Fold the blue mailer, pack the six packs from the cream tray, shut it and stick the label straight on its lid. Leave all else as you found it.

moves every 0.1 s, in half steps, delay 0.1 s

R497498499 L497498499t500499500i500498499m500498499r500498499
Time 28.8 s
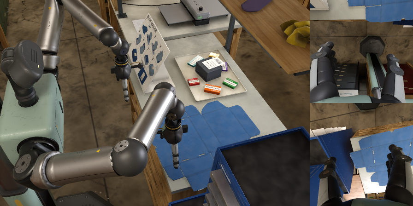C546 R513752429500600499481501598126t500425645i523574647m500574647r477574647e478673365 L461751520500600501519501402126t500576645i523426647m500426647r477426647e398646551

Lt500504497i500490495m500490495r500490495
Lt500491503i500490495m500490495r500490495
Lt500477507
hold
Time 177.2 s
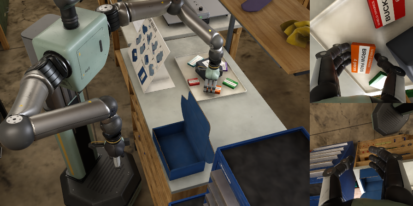C546 R458762422500600500483500598037t500472645i523526646m500526647r477527647e398670386 L577801573499600497530503595059t500542645i523463647m500466647r477468647e522692609

Lt500495500i500506500m500506500r500506500
Lt500499500i500506500m500506500r500501500
Li500506500m500501500
Li500506499m500500499
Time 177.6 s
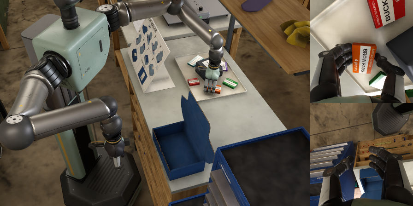C546 R458762422500600500483500598037t500472645i523526646m500526647r477527647e398670386 L577801573499600497530503595052t500541645i523470647m500471647r477471647e522692609

L498496501i500501499m500502499r500502499
L498490501t500489498i500505498m500508498r500507498
L498482501t500479496i500509497m500512497r500511497
L498470501t500472494i500513497m500514497r500513497
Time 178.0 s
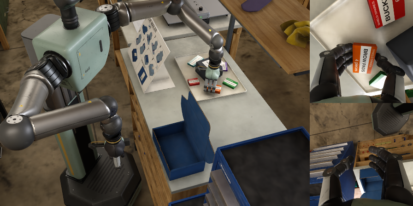C546 R458762422500600500483500598037t500472645i523526646m500526647r477527647e398670386 L577800573499600497530503595052t500541645i523472647m500472647r477472646e522691609

L498448501
L497432499t500474494i500513497m500515497r500513497
L497452499m500515496r500514497
hold
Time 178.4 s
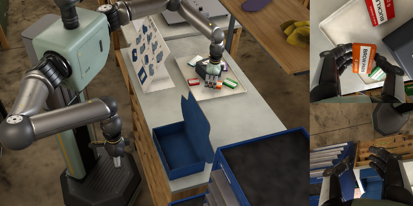C546 R458762422500600500483500598037t500472645i523526646m500526647r477527647e398670386 L577790573499600497530504595048t500539645i523472646m500473647r477473646e521687612

L498498501
hold
L496490500
L491450496
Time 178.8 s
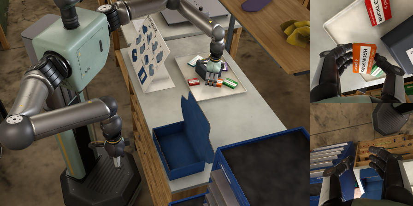C546 R458762422500600500483500598037t500472645i523526646m500526647r477527647e398670386 L577788573499600497530503595048t500539645i523473646m500473647r477473647e521686612

L482412490
L453422470500492500500
L422460454500482500500
L404484439501476502500
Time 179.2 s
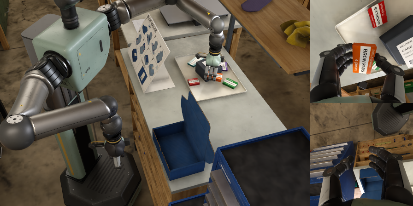C546 R458762422500600500483500598037t500472645i523526646m500526647r477527647e398670386 L573775570499600496527504596048t500539645i523473646m500473647r477473647e518681616

L395494433501474502500
L392498430499476503500e503496493
L389500430498476501500e506480482
L387498431498474501500e511484472
